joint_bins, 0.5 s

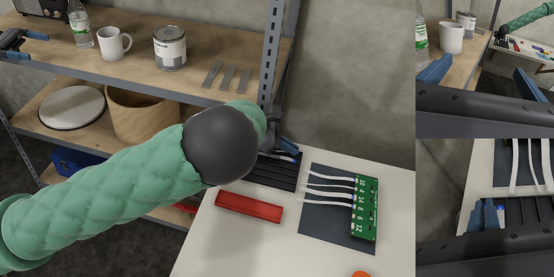R joints -21 126 -9 107 58 -71 -55, 652 -812 27, 12 -82 -56, -99 -14 0, 6. L joints 51 41 -34 114 -64 49 -35, 727 66 187, 10 -99 -7, -100 -10 1, 110. Torso joints 468. Camera -126 -773 831, 67 20 -72, 28 -96 -1

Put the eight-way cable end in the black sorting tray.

132 128 126 129 129 128 126 39 128 128 128 128 128 128 128 255 128
